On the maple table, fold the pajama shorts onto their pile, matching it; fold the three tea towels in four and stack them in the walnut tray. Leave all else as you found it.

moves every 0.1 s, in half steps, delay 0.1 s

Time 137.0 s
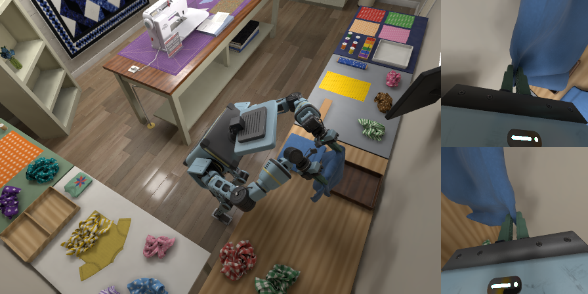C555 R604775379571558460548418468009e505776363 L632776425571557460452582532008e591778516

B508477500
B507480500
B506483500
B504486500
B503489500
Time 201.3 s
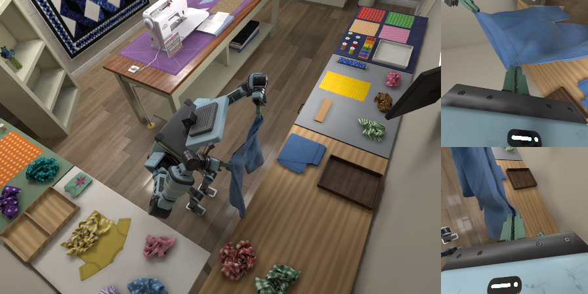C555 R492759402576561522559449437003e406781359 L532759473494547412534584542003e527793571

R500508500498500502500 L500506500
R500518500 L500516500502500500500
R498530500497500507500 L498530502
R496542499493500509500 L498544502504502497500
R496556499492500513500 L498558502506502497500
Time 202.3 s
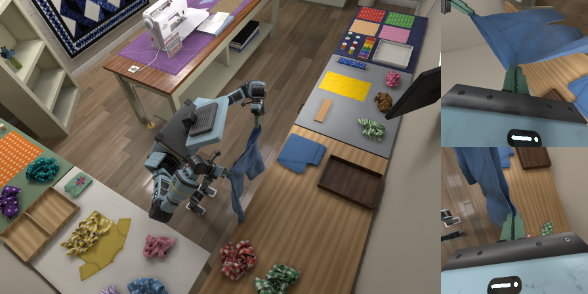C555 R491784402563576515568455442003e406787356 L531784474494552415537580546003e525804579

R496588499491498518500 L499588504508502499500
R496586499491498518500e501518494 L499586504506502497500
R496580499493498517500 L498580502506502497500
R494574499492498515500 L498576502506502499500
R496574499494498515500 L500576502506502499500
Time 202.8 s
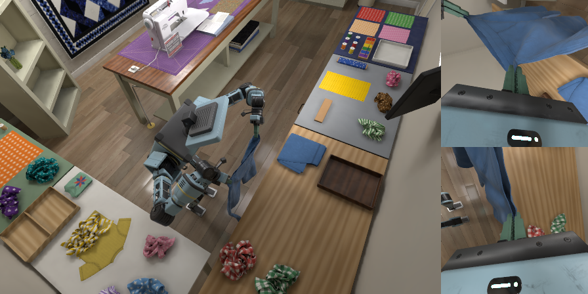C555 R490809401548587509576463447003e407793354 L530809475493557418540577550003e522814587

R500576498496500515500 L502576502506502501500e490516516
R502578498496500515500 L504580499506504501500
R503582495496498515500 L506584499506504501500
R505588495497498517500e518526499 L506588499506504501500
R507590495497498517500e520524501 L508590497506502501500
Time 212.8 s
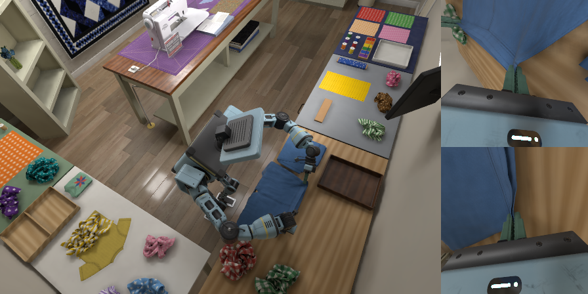C555 R566878357505600508587500450003e487819338 L609877431477570432535571561003e579837533

hold
hold
hold
hold
hold
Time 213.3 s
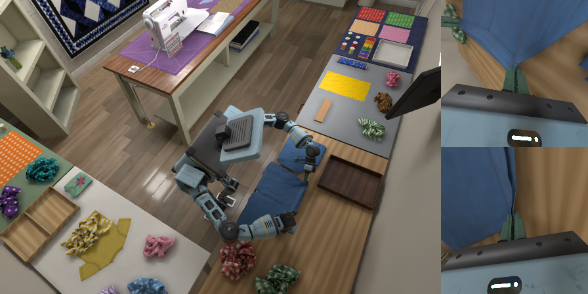C555 R566878357505600508587500450003e487819338 L609877431477570432535571561003e579837533

hold
hold
hold
hold
hold
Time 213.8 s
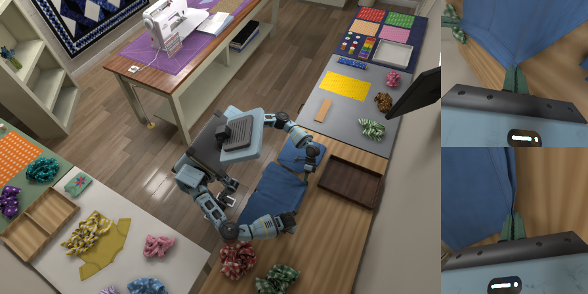C555 R566878357505600508587500450003e487819338 L609877431477570432535571561003e579837533

hold
hold
hold
hold
hold
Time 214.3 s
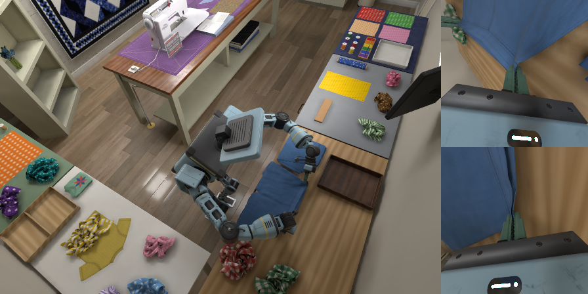C555 R566878357505600508587500450003e487819338 L609877431477570432535571561003e579837533

hold
B501500500
B509500500
B522500500
B537500499
B549500499
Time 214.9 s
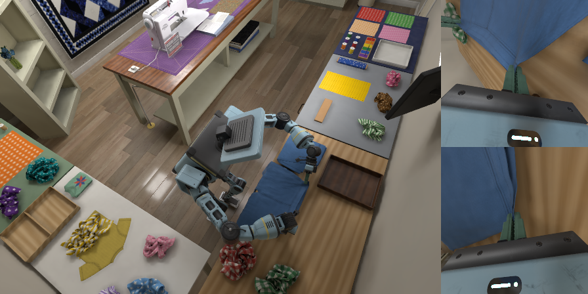C555 R570878355505600507587499450003e494819334 L613877429477570432536571561003e586837529

B557500499
B561500500
B561500500
B558500499
B551500499
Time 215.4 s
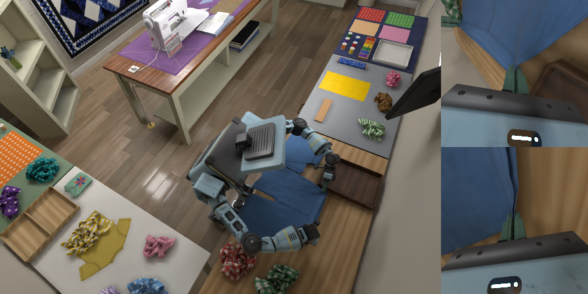C555 R598878339505600508587500450003e522819318 L641877412477570432536571561003e614837513

B542500499
L496496503 B530500500
B516500500
hold
hold
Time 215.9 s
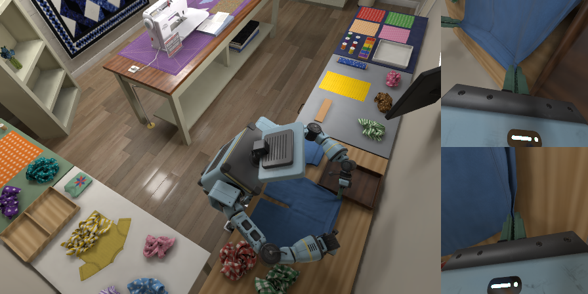C555 R613879330504600508586500450003e534819311 L656878403476570432536571561003e626837506

hold
hold
hold
hold
hold
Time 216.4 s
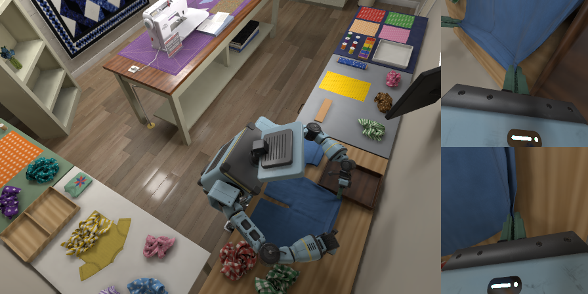C555 R612878330505600508586500450003e533819311 L656877404477570432536571561003e626837506

R500506500500500502500 L500500500
R504516497501500506500 L502504500
R505528495502500510500 L504508499
R507534495504498512500 L506510497
R507538495504498514500 L506510497
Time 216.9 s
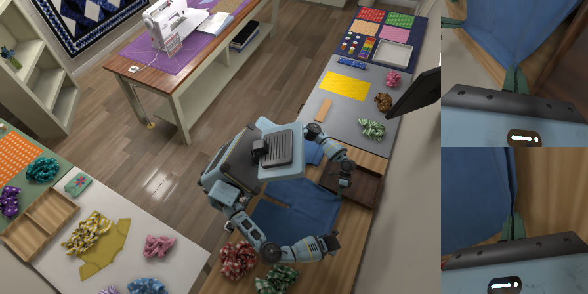C555 R613881330501600508586503450003e536821313 L656878404477570432536571561003e626838505

R509536493502498514500 L506508499
R511530492502500510500 L506506499
R509522493501500508510 L504504499
R509510493501500504507
R511504492498500500525
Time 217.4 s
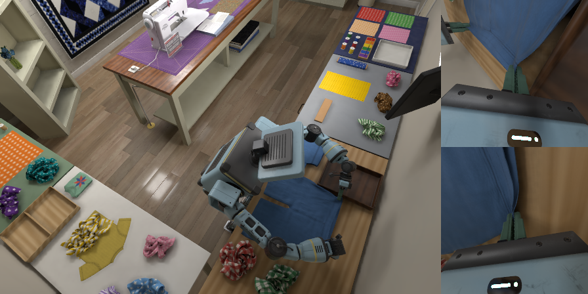C555 R616890328490599512586514451010e544826321 L657880403476570432536571561003e626839504

R513498494497500496500 L500500500
R513498494497500496526
R511498494497500496500
R508496497497500496500
R504492497497500496500
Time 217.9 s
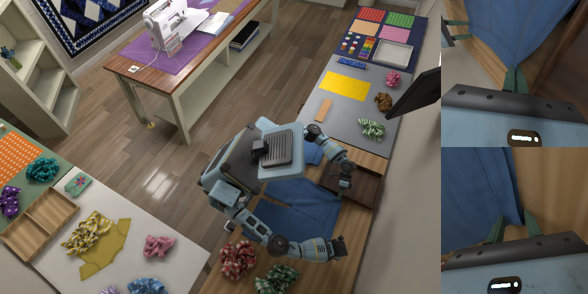C555 R618890326492599510586512451040e546825323 L657880403477570432536571561003e626839504

R502486498495500497500
R502476500493500495500
R502468500493500495500
R500464500493500495500
R500460498493500495500
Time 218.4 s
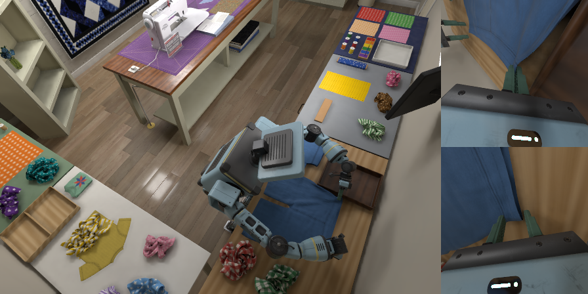C555 R619885326496600505587506450040e544822321 L657880403477570432536571561003e626839504

R502458498493500495500
R502460502495500497500
R496458511495500497500
R489456520497500494500
R481450531497500494500
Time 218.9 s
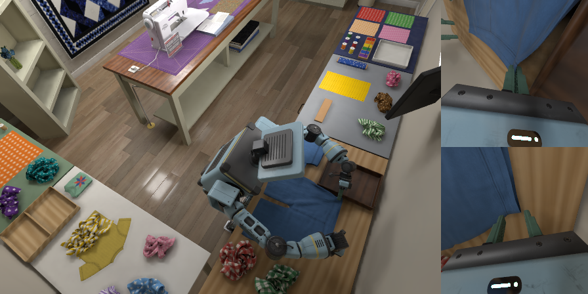C555 R619874327500600500587500450040e542816318 L657880403477570432536571561003e626839504

R471446545497500494497
R466444554497500494500
R463448559497500496500
R464454556499500496500e482468491
R467460550500500498500
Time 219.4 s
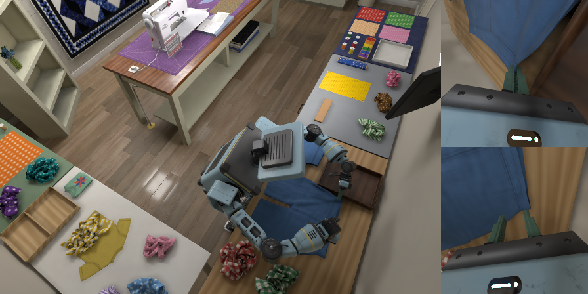C555 R610859340506600496586493450037e535807313 L657880403477570432536571561003e626839504

R475472536500500498500
R484482525
R494490511500500500500
hold
hold
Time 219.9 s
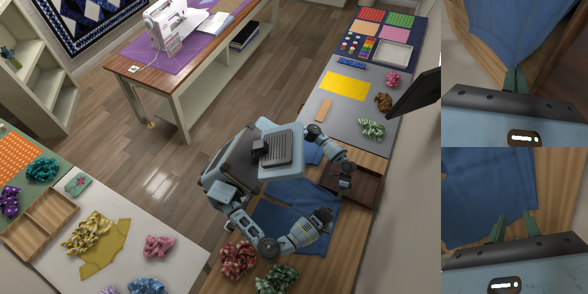C555 R606853348508600496586491450037e534804313 L657880403477570432536571561003e626839504

hold
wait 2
B499501499
L502500502
L502500502500498500500 B499502498
B499502498
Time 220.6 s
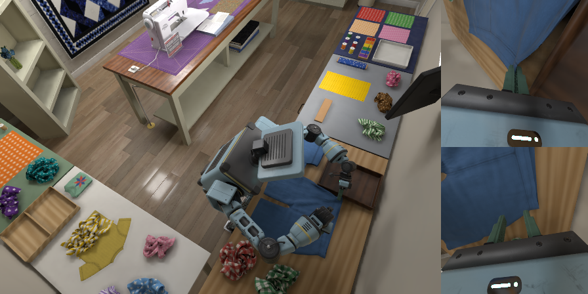C555 R605853348508600496586491450037e533804313 L657880403477570432536571561003e626839504

R500500500 L502500500 B498502497
L504500501502498500500 B498503496
B497504496
L504500501500498500500 B497504496
L504500501 B497504495
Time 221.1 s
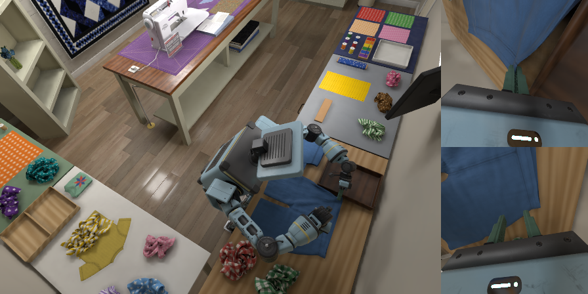C555 R604853348508600496586491449037e532804314 L657880403477570433536571561003e627838504

L504500501500498500500 B497505494
L504500499500496500500 B497505494
L506500501 B496506493
L506500501500496500500 B496506493
L506498501 B495506492
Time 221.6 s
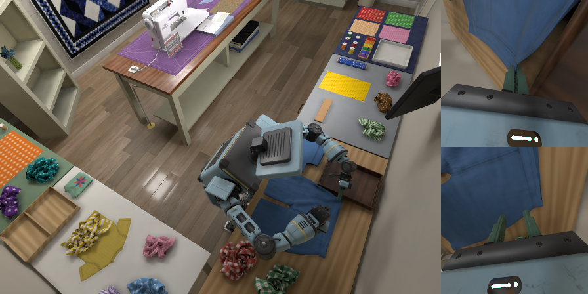C555 R601853349507600496584491447037e528804318 L657880403477570432535571561003e628839505

L506500501500496500500 B495507492
L506500501500496500500 B495508492
L507500503500496500500 B495508491
L509500503500496500500 B495508490
L508500501500496500500 B494508490
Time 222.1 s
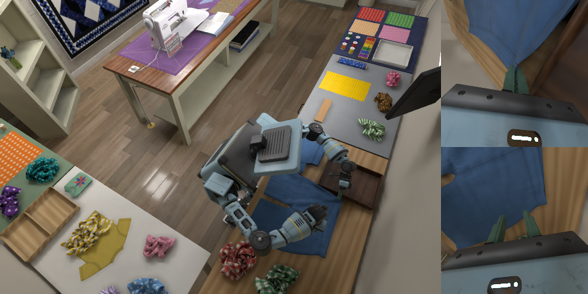C555 R598853351507600495583491444037e524804321 L657880403476570432535571561003e629839506

L508500501500496500500 B494509490
L507500503500496500500 B494509489
L509500503500494498500 B494510489
L509500503502494500500 B493510489
L509500503502496500500 B493510488
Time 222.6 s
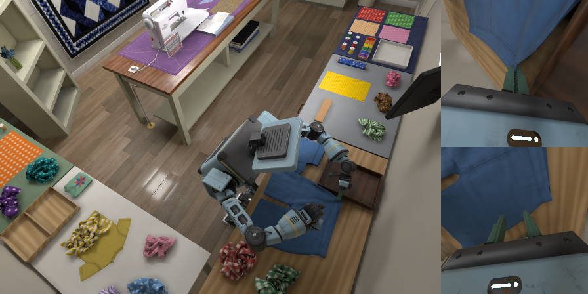C555 R594853353507600495580491441037e519804326 L657880403477570432536571561003e631838507

L511500502500496500500 B493511487
L510500500500494500500 B492511487
L510500500500494500500 B492511487
L509498503500494500500 B492512487
L511498502500494500500 B492512486
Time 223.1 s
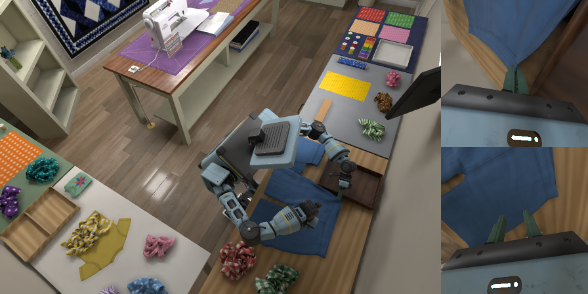C555 R589853356507600495577491437037e513804332 L657880403477570433536571561003e634838508

L511500502500494500500 B492512486
L510500500500494500500 B492513485
L510500500500494500500 B492513485
L512502502500494500500 B491513485
L513500504500494500500 B491513485
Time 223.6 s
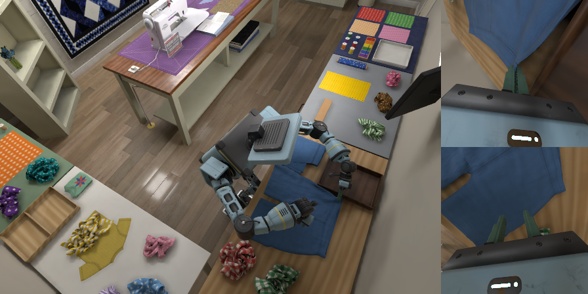C555 R583853359507600494573491433037e505804341 L657880403476570432536571561003e637838510

L511500502500494500500 B491513485
L511500502500492498500 B491514484
L512500502500492498500 B491514484
L513500504500494500500 B491514484
L512500502500494500500 B490514484
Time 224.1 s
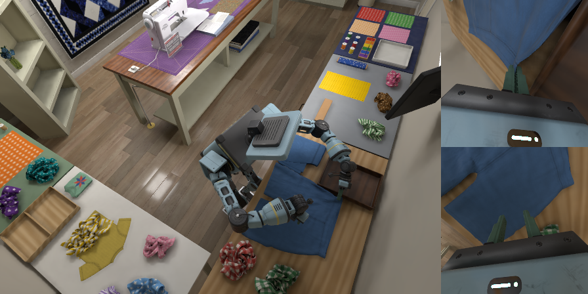C555 R578853363506600494570491429037e500804348 L657880403477570432536571561003e640838512

L511500502500494500500e503492504 B490514483
L511500502500492500500 B491514483
L512498502500492500500 B491515483
L512500502502494500500 B490515483
L514500502500494500500 B490515483
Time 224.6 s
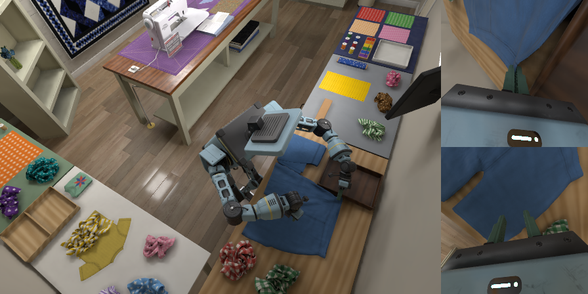C555 R572853368506600494565491425037e493804358 L657880403477570432536571561003e644837513

L512500502500492500500 B490514483
L512500502500492500500 B490514483
L512500502500494500500 B490515483
L512500502500494500500 B490515483
L513500504500492500500 B490515483
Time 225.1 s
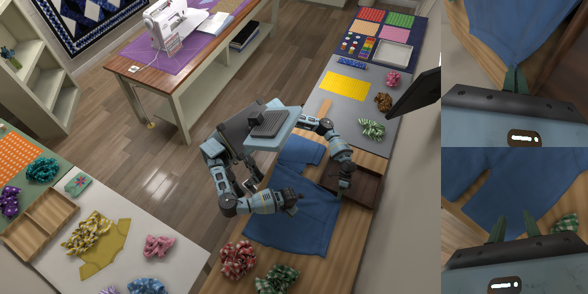C555 R566853373505600493560491420037e486804370 L656880403476570432536571561003e648837514

L512500502500492500500 B490515483
L512500502500494500500 B490515483
L512500502502494500500 B490515483
L512500502502492500500 B491515483
L512500502500492500500 B491515483
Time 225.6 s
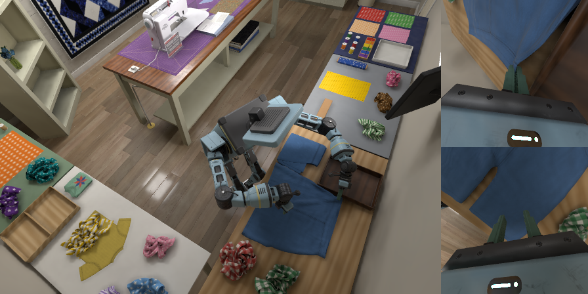C555 R561853379505600493554491416037e481804381 L656880403477570433536571561003e653836515

L512500502500494500500 B490514483
L512500502500494500500 B490514483
L512498502500492500500 B490514484
L512500502500492500500 B491514484
L512502502500494500500 B491514484
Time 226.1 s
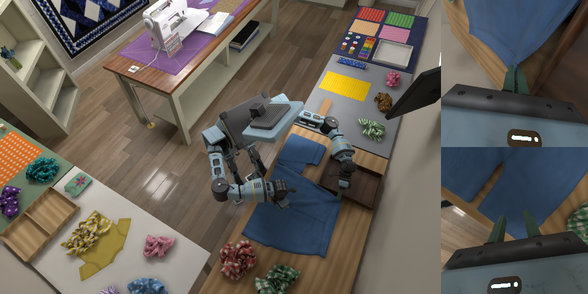C555 R557853384505600493549491414037e477804389 L656880403477570433536571561003e656836516

L511502502500494500500 B491514483
L512500502500494500500 B490514484
L512498502500494500500 B491514484
L512500502500494500500 B491514485
L511500502500494500500 B491513485
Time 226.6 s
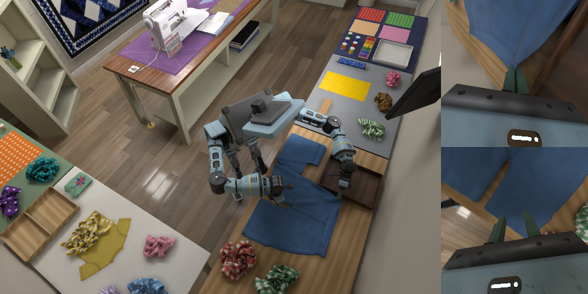C555 R553853390504600492544491410037e473804402 L656880403476570432536571560003e661836517

L511500502500494500500 B491513485
L509500503500494500500 B492513485
L511500502500494500500 B492512485
L511502502502494500500e503492504 B492512486
L508500501502494500500e502490502 B492512486
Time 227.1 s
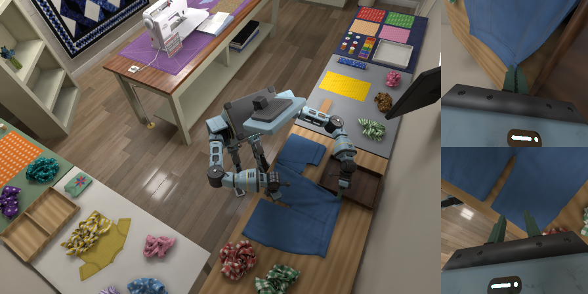C555 R549853395504600492539491408037e471804410 L656880403476570432536571560003e664835517

L510498500500494500500e503494504 B492512487
L511500502500494500500 B492511487
L511500502500494500500 B493511487
L508498501500496498500 B493511487
L508500501500496500500 B493511488
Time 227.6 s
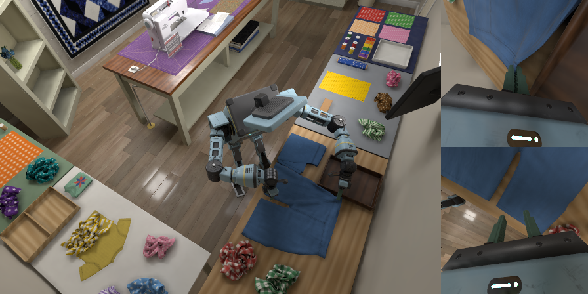C555 R546853401503600492534491406037e468804421 L656880403476570433536571561003e668834517

L509500503500494500500 B493510489
L509500503 B493509489
L506500501500496500500 B494509489
L508500501500496500500 B494509489
L508502501500496500500 B494509490
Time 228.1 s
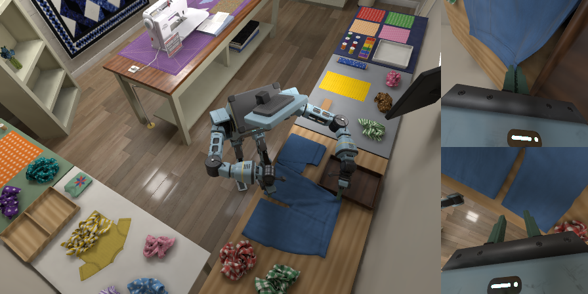C555 R544853405503600492530491405037e467804427 L656880403476570432536571560003e671834517

L508500501500496500500 B494508491
L506500501500496500500 B495508491
L506500501500496500500 B495507491
L506500501502496500500 B495507492
L506500501 B496507493
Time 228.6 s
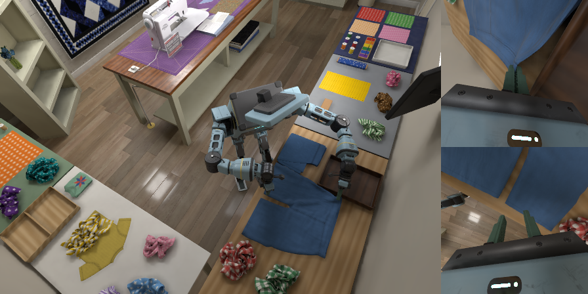C555 R542853409503600492527491404037e466804434 L656880403476570433536571561003e674833517

L504498501500498500500 B496506493
L504500501500496500500 B496505493
L504500501 B496505494
L504500501500498500500 B497505495
B497505495
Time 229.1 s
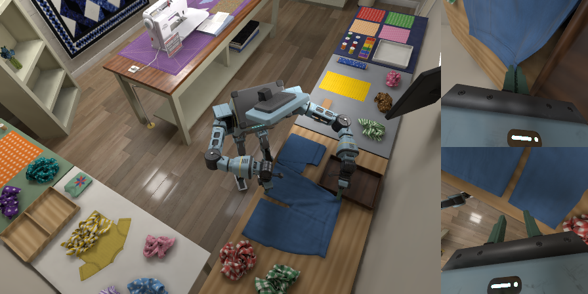C555 R541853411502600492525491403037e466804438 L656880403476570433536571561003e675833517

L504500499500498500500 B498504495
B498503496
L502500500500498500500 B498503497
B498503497
L502500502 B498502497
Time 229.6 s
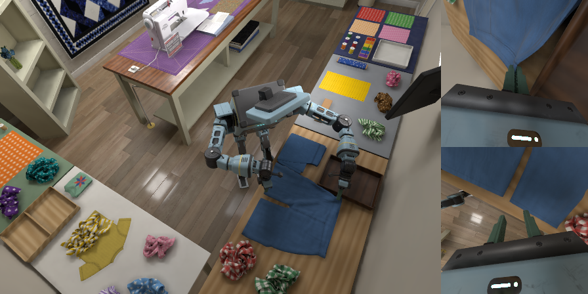C555 R541853413502600492523491403037e466804441 L656880403476570433536571560003e677833517

hold
B499501499
L500500500
L502500500500498500500
hold
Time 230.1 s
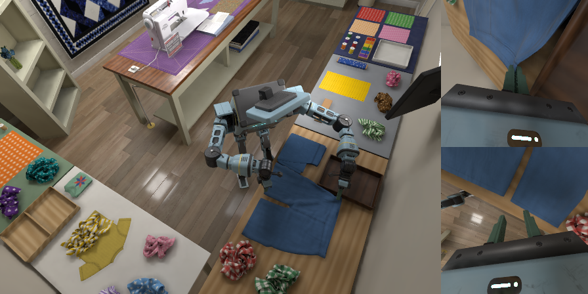C555 R540853413502600492523491403037e466804442 L656880403476570433536571560003e677833517

hold
hold
hold
R503502506500498500500
R506504513500496500500
R512506522500492502500
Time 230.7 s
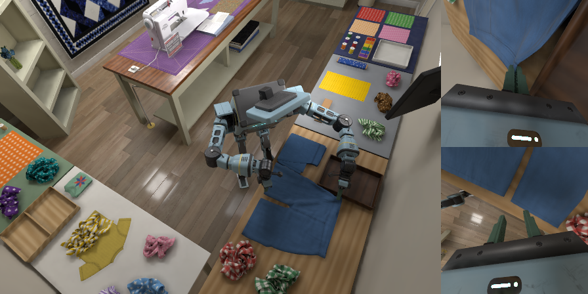C555 R541853414502600492524491403037e466804442 L656880403476570432536571561003e677833517

R518508534502486502500
R523512543502482502500
R528514550502480502500
R531516558502478502500
R534518563505476503500
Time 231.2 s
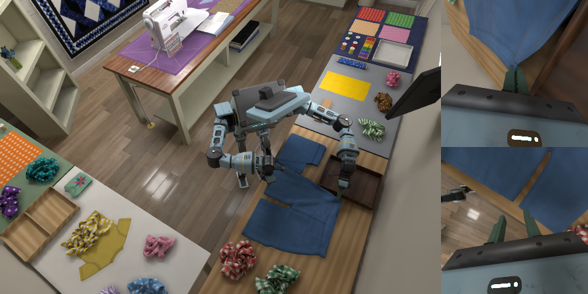C555 R547856425502600494538493408037e470805441 L656880403476570432536571561003e677833517

R535520567505474503500
R537522569504472501500
R537522569504472501500
R537522569502472502500
R537524567502474502500
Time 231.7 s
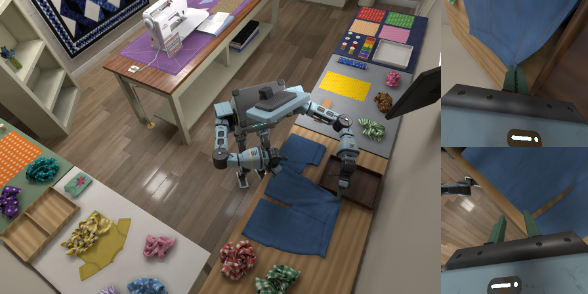C555 R556861441501600497558497418037e478808440 L656880403476570432536571561003e677833517

R534526563504474501500e545504501
R532524560504476501500e541504502
R529522554502478500500e539512502
R524522547502480500500
R520522537502484500500 L500498500
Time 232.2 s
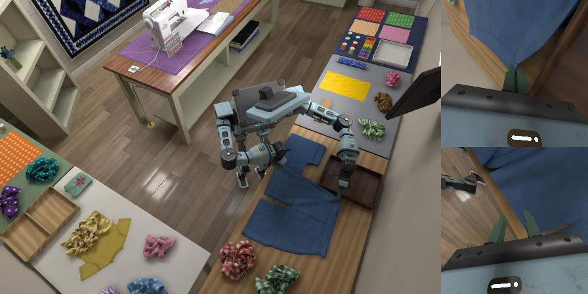C555 R565868458500600499575500434037e489810441 L656880403476570432536571561003e677833517

R517524532500486500500
R515526528500486500500
R512528524500488500500
R510528525500488500500
R508528523500490500500
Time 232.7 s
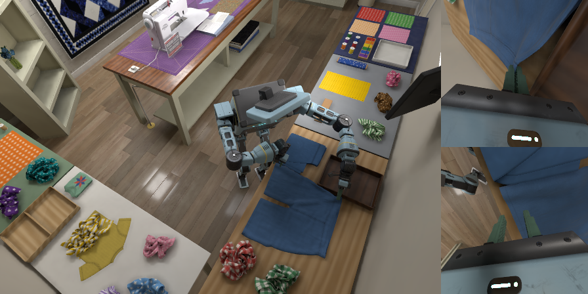C555 R569875467500600500583500445037e496814441 L656880403476570432536571561003e677833517

R507524519500492500500
R504518514500494500500
R503512508500494500500
R501508504
R500502502
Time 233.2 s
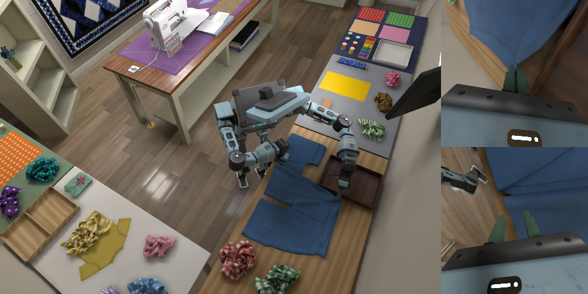C555 R571880471500600500587500452037e500817442 L656880403476570432536571561003e677833517

hold
hold
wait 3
R500500498
hold
hold
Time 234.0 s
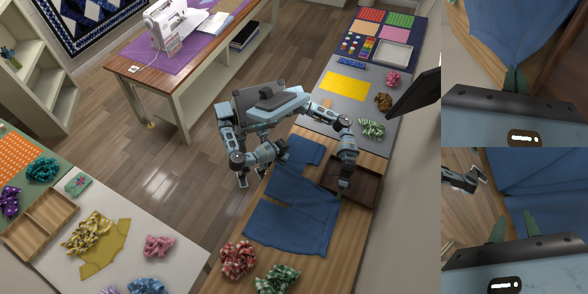C555 R571881471499600500588500452037e500818442 L656880403476570432536571561003e677833517

hold
R502506502
R507512503
R511520506
R515524508
R515528508
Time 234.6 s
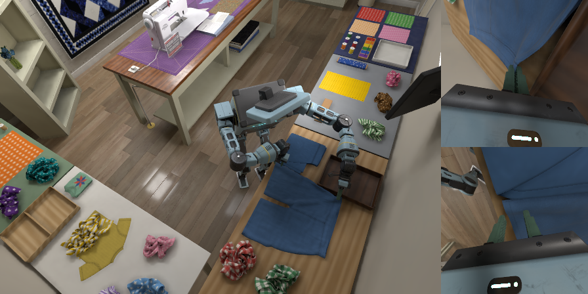C555 R573884472499600500588500452037e502820443 L656880403476570432536571561003e677833517

R515526508
R513522506
R509514505
R505508503
hold
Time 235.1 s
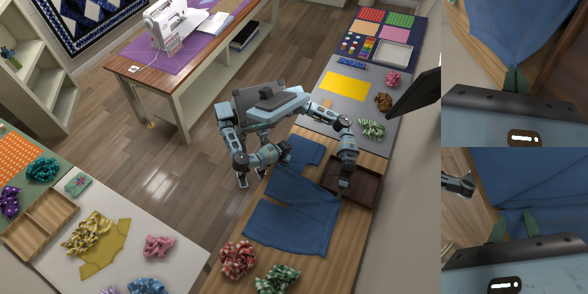C555 R576889474499600500588500452037e505823444 L656880403476570432536571561003e677833517

R500500500
hold
R500500500
R500508500
R500516500
R500518500
R500518500500500500497
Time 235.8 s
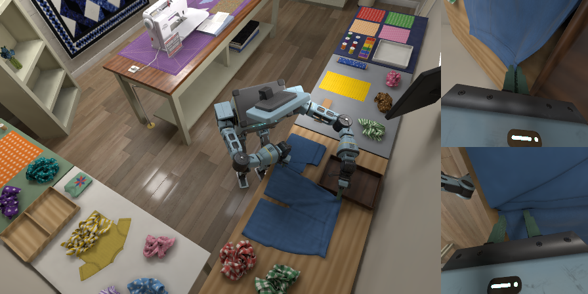C555 R576892474499600499588500452037e506824444 L656880403476570432536571561003e677833517

hold
hold
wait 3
R500504500502500498490
R500504500502500498490
hold
